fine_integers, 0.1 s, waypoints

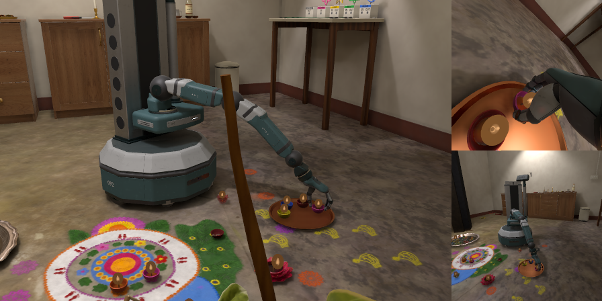R 738 273 36, 1 0 -100, 94 35 1, 46, tips 16 17 124, 22 77 126, 4 79 126. Base. Camera 1453 -1146 815, -63 71 -32, 75 66 0
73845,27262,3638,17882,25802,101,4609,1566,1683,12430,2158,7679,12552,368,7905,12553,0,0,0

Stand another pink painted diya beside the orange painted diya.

73840,27250,4598,17891,25818,-6,3230,1625,2660,12313,2124,7086,12493,375,7494,12496,0,0,0
